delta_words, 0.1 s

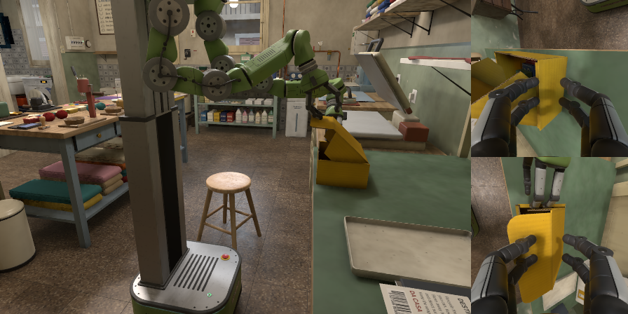R 318 188 1019, 45 88 -12, 85 -47 -23, 40, tips 19 -28 146, 18 29 147, -18 29 147, -18 -29 147. L 373 321 1099, -17 73 -66, 19 69 70, 32, tips 19 24 147, 18 -25 146, -18 -24 147, -18 24 147. Base. Camera 1218, 0 33 94, 100 0 0

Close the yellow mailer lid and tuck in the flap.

R left 6 down 18 away 1 tipnear 1 tipright 2 open 3t499497500i500500500m500500500r500500500 L down 4 near 1 tipaway 1 close 4t500500500i500504499m500503499r500500500 B500500500
